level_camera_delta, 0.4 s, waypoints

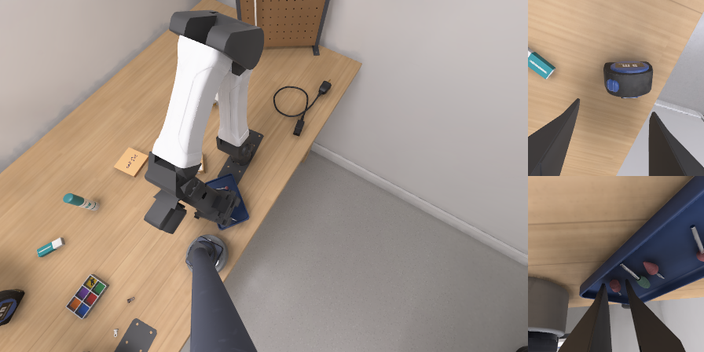R -115 600 119, 48 85 -21, 37 2 93, 21. L -631 506 -86, 0 100 -1, -43 -1 -90, 75. Camera 619, 0 93 36, 100 0 0

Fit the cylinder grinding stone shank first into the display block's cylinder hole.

R500501500500500500489 L500500500
